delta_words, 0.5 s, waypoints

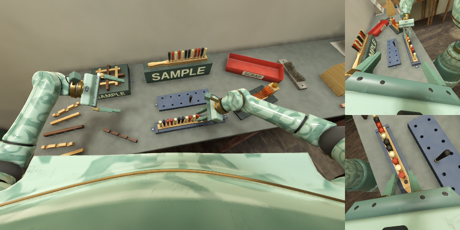R 133 602 292, -57 82 6, 5 -3 100, 30. L -212 436 303, 89 44 9, -10 38 -92, 110. Camera 677, 0 90 45, 100 0 0

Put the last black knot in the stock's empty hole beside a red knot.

R left 6 up 41 away 23 cw 10
